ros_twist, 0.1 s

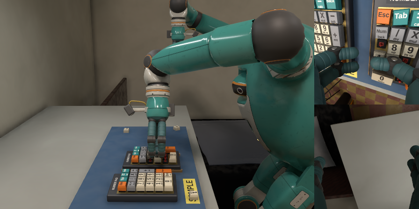R 390 -134 220, 0 0 -100, 0 100 0, 126, tips 0 -75 146, 12 74 147, -12 74 147. L 413 433 50, -2 34 -94, 8 -94 -34, 15, tips 0 14 126, 12 -19 131, -12 -18 130. Camera 337 1071 349, 11 -96 -25, -99 -12 -1

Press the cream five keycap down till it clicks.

right_twist: {linear: {x: -0.001, y: 0.000, z: 0.000}, angular: {x: 0.00, y: 0.00, z: 0.00}}
right_gripper: {position: 0.126}
right_thumb: {thumb_x: 0.000, thumb_y: 0.000, thumb_z: 0.000}
right_index: {index_x: 0.000, index_y: 0.000, index_z: 0.000}
right_middle: {middle_x: 0.000, middle_y: 0.000, middle_z: 0.000}
left_twist: {linear: {x: 0.005, y: 0.008, z: 0.016}, angular: {x: 0.00, y: 0.00, z: 0.00}}
left_gripper: {position: 0.025}
left_thumb: {thumb_x: 0.000, thumb_y: 0.010, thumb_z: 0.001}
left_index: {index_x: 0.000, index_y: 0.000, index_z: 0.000}
left_middle: {middle_x: 0.000, middle_y: 0.000, middle_z: 0.000}
